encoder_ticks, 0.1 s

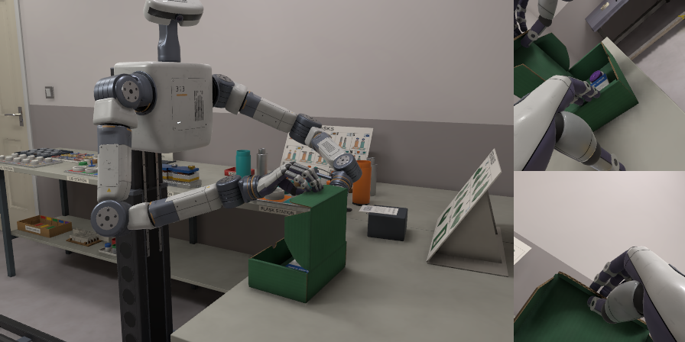R joints 8 17 -29 109 -68 -23 81, 607 -92 1018, 91 16 -38, 38 7 92, 5, tips 15 38 124, 21 57 125, 2 58 125, -13 56 122, -27 54 108. L joints 62 33 -83 74 124 -47 -77, 560 44 865, 2 -30 -95, -1 95 -31, 96, tips 15 12 123, 21 -102 125, 5 -106 125, -13 -107 121, -28 -104 102. Torso joints 743. Base. Camera 1060 -1052 1280, -53 82 -20, 84 55 0
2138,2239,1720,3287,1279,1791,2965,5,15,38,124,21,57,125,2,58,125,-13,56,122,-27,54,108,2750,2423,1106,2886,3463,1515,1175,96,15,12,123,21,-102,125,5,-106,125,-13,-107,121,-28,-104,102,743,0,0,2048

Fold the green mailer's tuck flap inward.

2219,2305,1646,3323,1552,1649,2786,45,15,12,124,22,82,124,3,83,125,-14,87,121,-28,80,109,2755,2413,1085,2873,3443,1514,1190,86,15,13,123,21,-92,127,6,-99,127,-13,-106,121,-28,-104,102,742,0,0,2048
